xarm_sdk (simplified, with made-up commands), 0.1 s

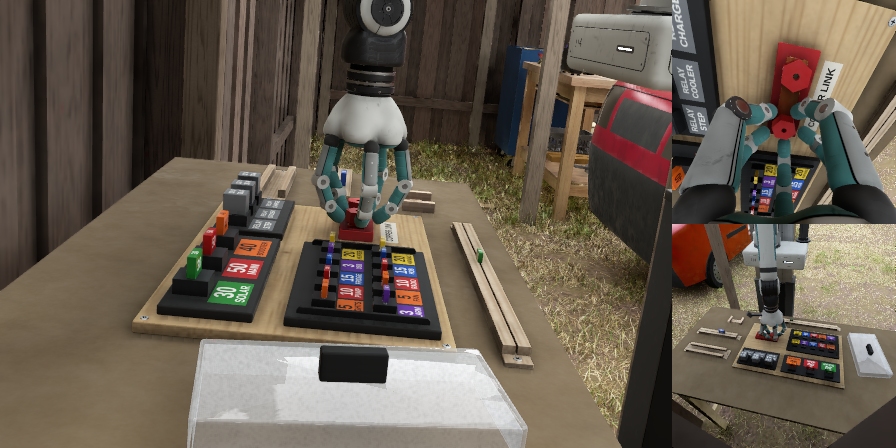R 464 109 906, 0 0 -100, -69 72 0, 37, tips 0 -27 147, 25 -8 146, 15 21 146, -16 22 146, -26 -8 146. Base. Camera 518 1090 1153, -3 -96 -26, -100 0 8
arm.set_servo_cartesian([463.9, 109.0, 905.9, -179.9, -0.1, -136.0])
arm.set_gripper_position(201)
arm.move_thumb(0.0, -27.1, 146.5)
arm.move_index(25.3, -8.5, 146.5)
arm.move_middle(15.4, 21.1, 146.2)
arm.move_ring(-15.7, 21.8, 146.3)
arm.move_little(-25.7, -8.1, 146.5)
base.move(0.0, 0.0, 0.0)

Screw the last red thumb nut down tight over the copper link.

arm.set_servo_cartesian([464.1, 109.2, 906.0, -179.9, -0.2, -109.0])
arm.set_gripper_position(199)
arm.move_thumb(0.0, -27.0, 145.7)
arm.move_index(25.5, -8.4, 146.4)
arm.move_middle(15.1, 20.6, 146.4)
arm.move_ring(-16.3, 21.9, 146.9)
arm.move_little(-25.7, -8.0, 146.4)
base.move(-0.1, 0.0, 0.0)
